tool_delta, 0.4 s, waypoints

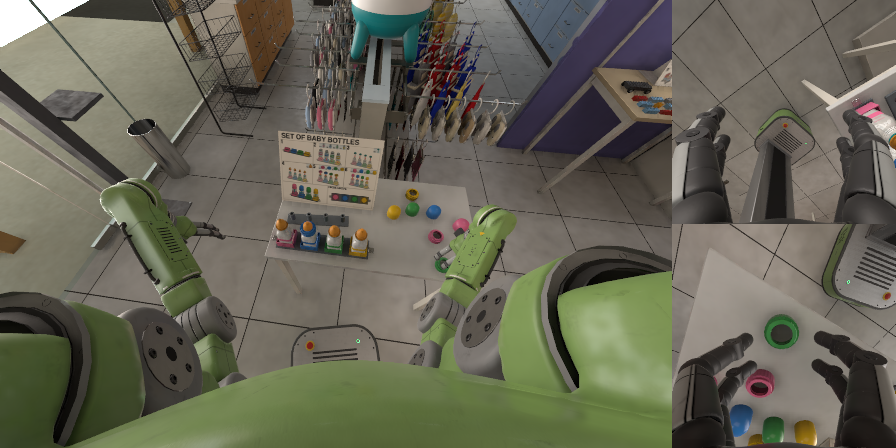R 416 764 299, -1 100 -1, -92 -2 -40, 68, tips 18 -42 146, 18 42 147, -18 41 146, -18 -42 146. L -425 633 278, 0 100 0, 69 0 72, 126, tips 18 74 147, 18 -74 147, -18 -74 147, -18 74 147. Base. Camera 849, 0 87 50, 100 0 0

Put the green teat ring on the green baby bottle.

R501498532502499495501t500500500i500500500m500500500r500500500 L500500500500500500500 B500500500
